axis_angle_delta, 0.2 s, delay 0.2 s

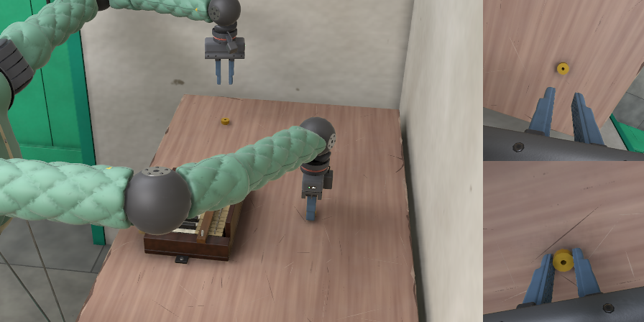R 878 115 16, 0 0 -100, 1 100 0, 24. L 601 545 144, 0 0 -100, -99 -16 0, 22. Base. Camera 892 -1284 1024, -11 84 -53, 99 13 1

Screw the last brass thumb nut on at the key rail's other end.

right position: -0.4 -0.3 4.0; rotation: -0.11 0.01 0.99 0.5; gripper: 1.6
left position: 0.0 0.0 -3.4; gripper: 3.7
base: 0.0 0.0 0.0
